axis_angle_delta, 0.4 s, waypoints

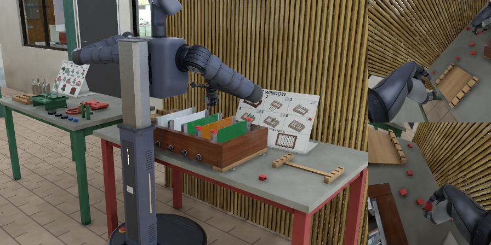R 450 17 115, 0 0 -100, 80 60 0, 8, tips 15 31 124, 15 62 125, 7 45 63, -10 43 56, -22 42 51. L 340 419 331, 0 0 -100, -95 30 0, 20, tips 15 -22 124, 15 -72 125, 6 -43 74, -10 -40 66, -21 -39 59. Base. Camera -1239 -1339 683, 71 65 -28, 67 -74 -1

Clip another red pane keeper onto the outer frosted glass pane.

right position: -6.3 0.3 5.0; rotation: -0.01 0.01 1.00 26.6; gripper: 0.0; thumb: 0.4 3.4 -1.6; index: 0.7 -3.2 -1.7; middle: 0.0 0.0 0.0; ring: 0.0 0.0 0.0; little: 0.1 -0.1 0.0
left position: 0.0 0.0 0.0; gripper: 2.1; thumb: 0.0 0.0 0.0; index: 0.0 0.1 0.0; middle: 0.0 0.0 0.0; ring: 0.0 0.0 0.0; little: 0.0 0.0 0.0
